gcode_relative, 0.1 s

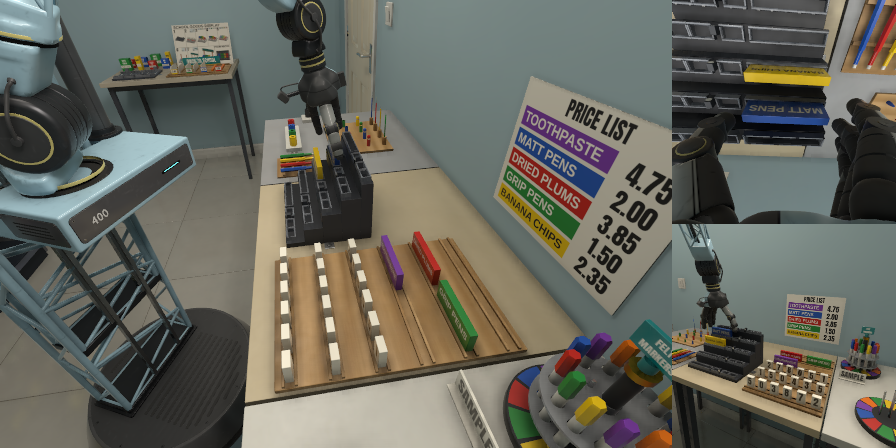R 506 381 183, 19 9 -98, -41 91 1, 135, tips 0 -80 176, 30 91 178, 0 78 178, -30 91 178. Base. Camera 748 -404 525, -23 76 -61, 96 27 -3

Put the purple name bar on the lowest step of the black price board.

G91 G1 X9.4 Y-13.1 Z10.5 A0.0 B0.0 C0.0 S135.1
